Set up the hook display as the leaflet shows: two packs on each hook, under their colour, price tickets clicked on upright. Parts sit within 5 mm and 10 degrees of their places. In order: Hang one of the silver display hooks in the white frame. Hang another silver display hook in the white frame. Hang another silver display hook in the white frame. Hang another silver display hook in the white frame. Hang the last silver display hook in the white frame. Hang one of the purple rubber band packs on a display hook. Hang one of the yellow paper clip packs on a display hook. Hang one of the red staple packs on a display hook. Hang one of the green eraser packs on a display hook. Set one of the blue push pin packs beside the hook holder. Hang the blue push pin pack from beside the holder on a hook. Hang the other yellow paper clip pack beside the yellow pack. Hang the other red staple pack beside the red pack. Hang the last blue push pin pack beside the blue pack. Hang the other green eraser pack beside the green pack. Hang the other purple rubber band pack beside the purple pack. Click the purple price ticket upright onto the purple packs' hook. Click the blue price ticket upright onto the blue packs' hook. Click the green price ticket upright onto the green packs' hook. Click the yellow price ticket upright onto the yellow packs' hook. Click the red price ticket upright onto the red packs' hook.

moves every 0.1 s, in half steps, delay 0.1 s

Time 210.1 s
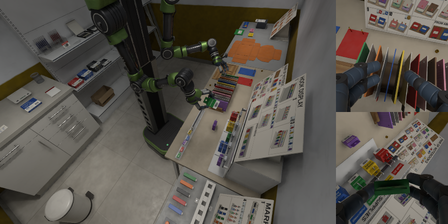C550 R539665400577562516549427548044t500469645i512530646m488530647e437652440 L594695503560577476462500407036t500527645i512474647m488474647e481651527

R463500496525540489500
R472500481526538492500
R487500471526538492500
R505500468526538495500
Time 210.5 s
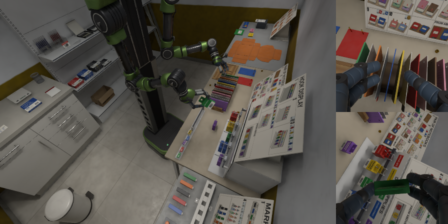C550 R533665400583555506552418524044t500469645i512530646m488530647e429652444 L594695503560577476462500407036t500527645i512474647m488474647e481651527

R522500471526540495500
R533500476526540495500
R532498482521532496500
R520498491514520497500
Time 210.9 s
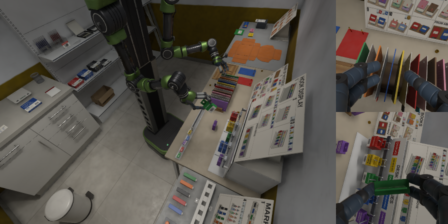C550 R536665394585552495552415499044t500469645i512530646m488530647e431652442 L594695503560577476462500407036t500527645i512474647m488474647e481651527

hold
hold
hold
R511500493508512498500
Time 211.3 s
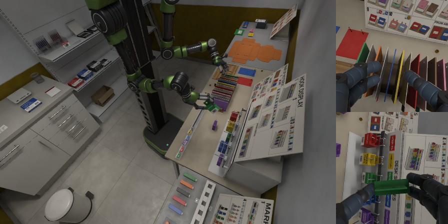C550 R538665393585552490551415489044t500469645i512530646m488530647e433652441 L594695503560577476462500407036t500527645i512474647m488474647e481651527

R527500486516526496500
R540500480524536496500
R543500479526540495500
R539504479526540495500
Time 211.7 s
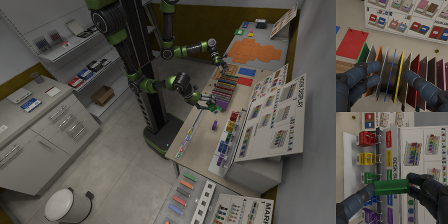C550 R542665391584551484547415477044t500469645i512530646m488530647e436652439 L594695503560577476462500407036t500527645i512474647m488474647e481651527

R532508482528540496500
R524518487527538498500
R519524488527538498500
R511536493529538499500
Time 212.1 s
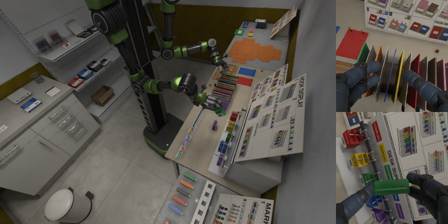C550 R548666387580553473537420454044t500469645i512530646m488530647e441651437 L594695503560577476462500407036t500527645i512474647m488474647e481651527

R506542494529538499500
R502546497530538497500
R501548498529538499500
R499550497531538500500
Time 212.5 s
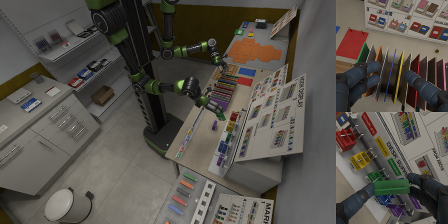C550 R550673385574558465524429434044t500469645i512530646m488530647e442650436 L594695503560577476462500407036t500527645i512474647m488474647e481651527

R499550497531536500500
R499548497531536500500
R499550497531536500500
R499550497532536501500
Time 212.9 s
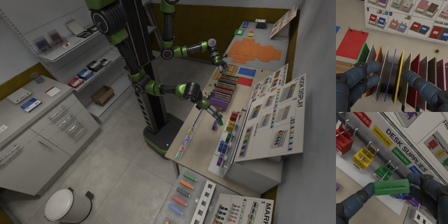C550 R550682385566564461507442419044t500469645i512530646m488530647e442650436 L594695503560577476462500407036t500527645i512474647m488474647e481651527

R499550497532536501500
R500550496534534502500
R500550496533534504500
R500550496535532505500
